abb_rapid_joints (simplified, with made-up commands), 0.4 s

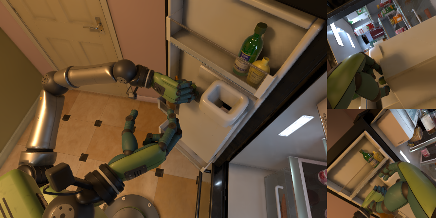R joints -22 145 91 117 -104 87 -14, 398 -41 1560, 77 62 -17, 63 -78 1, 63, tips 15 8 125, 24 85 125, 7 85 125, -10 40 66, -21 40 59. L joints 113 38 -82 94 108 -33 -78, 609 4 1415, 90 -35 -27, 37 93 0, 18, tips 15 -24 124, 15 -70 126, 7 -45 71, -10 -40 63, -22 -40 57. Camera 285 -195 1901, 36 37 -86, 69 -72 -2
T_ROB_R: MoveAbsJ [-22.0,145.4,90.8,117.3,-104.0,87.3,-13.6], v10, fine, tool0;
T_ROB_R: g_MoveTo 62.5;
T_ROB_R: Set_thumb [14.7,7.7,124.7];
T_ROB_R: Set_index [24.0,85.3,125.4];
T_ROB_R: Set_middle [6.6,85.1,125.2];
T_ROB_R: Set_ring [-9.8,40.1,65.9];
T_ROB_R: Set_little [-21.1,39.6,59.3];
T_ROB_L: MoveAbsJ [113.5,38.2,-81.5,93.9,108.3,-33.4,-78.0], v10, fine, tool0;
T_ROB_L: g_MoveTo 17.9;
T_ROB_L: Set_thumb [14.9,-24.2,124.1];
T_ROB_L: Set_index [15.3,-69.6,125.6];
T_ROB_L: Set_middle [6.7,-44.5,70.6];
T_ROB_L: Set_ring [-9.7,-40.4,63.2];
T_ROB_L: Set_little [-21.5,-39.6,56.6];

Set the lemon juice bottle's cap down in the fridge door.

T_ROB_R: g_MoveTo 62.2;
T_ROB_R: Set_thumb [14.9,8.3,124.7];
T_ROB_R: Set_index [23.9,85.6,125.4];
T_ROB_R: Set_middle [6.6,85.3,125.2];
T_ROB_R: Set_ring [-9.8,40.0,65.8];
T_ROB_R: Set_little [-20.8,39.5,59.3];
T_ROB_L: MoveAbsJ [113.8,38.6,-81.4,94.4,108.2,-33.6,-77.5], v20, fine, tool0;
T_ROB_L: g_MoveTo 17.7;
T_ROB_L: Set_thumb [15.1,-24.4,124.2];
T_ROB_L: Set_index [15.3,-68.7,125.6];
T_ROB_L: Set_middle [6.2,-44.4,73.3];
T_ROB_L: Set_ring [-9.7,-40.4,66.2];
T_ROB_L: Set_little [-21.1,-39.1,59.4];
